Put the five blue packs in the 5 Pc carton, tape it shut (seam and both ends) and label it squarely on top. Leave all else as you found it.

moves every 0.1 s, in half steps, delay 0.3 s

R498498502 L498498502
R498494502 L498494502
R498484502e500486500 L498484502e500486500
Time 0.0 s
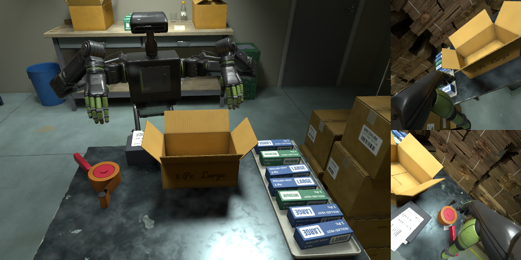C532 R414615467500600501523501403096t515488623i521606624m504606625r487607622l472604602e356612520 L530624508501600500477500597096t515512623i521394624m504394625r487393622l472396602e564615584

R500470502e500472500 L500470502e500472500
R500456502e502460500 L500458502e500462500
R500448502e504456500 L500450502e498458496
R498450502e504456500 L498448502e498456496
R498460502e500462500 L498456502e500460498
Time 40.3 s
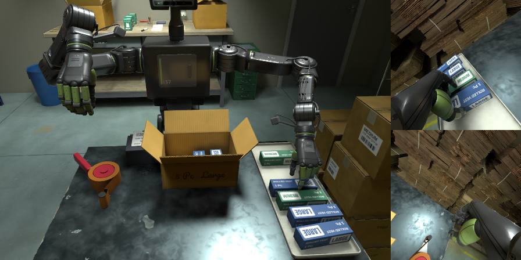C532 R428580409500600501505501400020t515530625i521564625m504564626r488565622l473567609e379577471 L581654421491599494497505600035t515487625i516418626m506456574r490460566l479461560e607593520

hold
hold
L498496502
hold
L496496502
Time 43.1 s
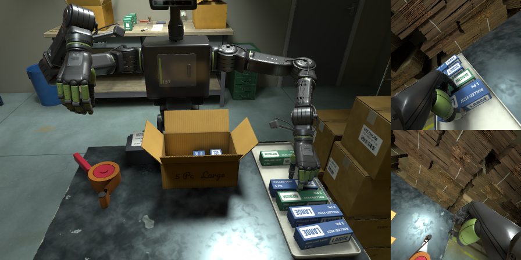C532 R427580409500600501505501400020t515530625i521564625m504564626r488565622l473567609e379577471 L580658420491599491497509600035t515488625i515420625m506456574r490460566l479461560e607595519

L500498506
L500482504i500499501
L500466502
L498460504i500501500
L496468504
L496482502500502500500
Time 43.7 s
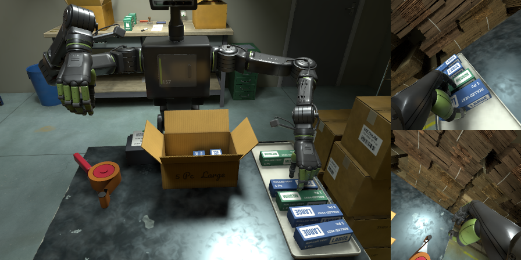C532 R428580409500600501505501400020t515530625i521564625m504564626r488565622l473567609e379577471 L581655420491599494497506600035t515487625i515418626m506456574r490460566l479461560e607594520

hold
hold
hold
hold
hold
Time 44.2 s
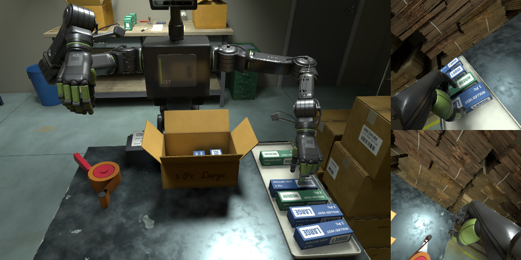C532 R427580409500600501505501400020t515530625i521564625m504564626r488565622l473567609e379577471 L581651420491599494497506600034t515487625i515419625m506456574r490460566l479461560e607593520

L500498502
L500498502
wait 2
L498502502
L498508500
L500516498
L500518498500498500500
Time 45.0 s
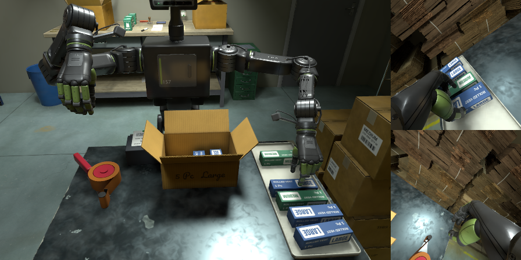C532 R428580409500600501505501400020t515530625i521564625m504564626r488565622l473567609e379577471 L581652420491599494498506600034t515487625i515419625m506456574r490460566l479461560e607593520

L500516498
L500512500
L500514502
L500514502
L498512504
